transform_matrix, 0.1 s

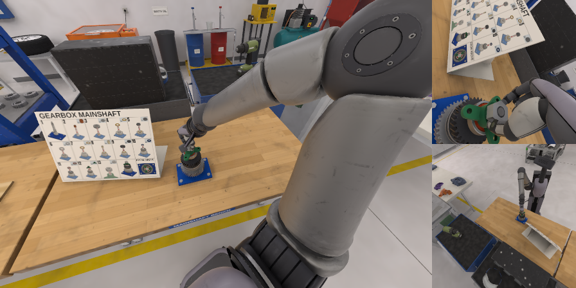R 463 -165 181, 0 0 -100, 98 19 0, 14, tips 12 21 104, 12 58 105, 6 37 53, -8 36 47. Base. Head -35 48. Camera 115 -46 583, 55 -38 -74, -58 -82 0
matrix: -0.188 0.982 -0.002 0.463 0.982 0.188 -0.002 -0.165 -0.002 -0.002 -1.000 0.181; gripper: 0.014; thumb: 0.012 0.021 0.104; index: 0.012 0.058 0.105; middle: 0.006 0.037 0.053; ring: -0.008 0.036 0.047
base: 0.000 0.000 0.000
head: -0.613 0.837

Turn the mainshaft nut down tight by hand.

matrix: 0.027 1.000 -0.003 0.463 1.000 -0.027 0.000 -0.164 0.000 -0.003 -1.000 0.182; gripper: 0.000; thumb: 0.014 0.039 0.099; index: 0.015 0.040 0.100; ring: -0.008 0.035 0.047
head: -0.610 0.836
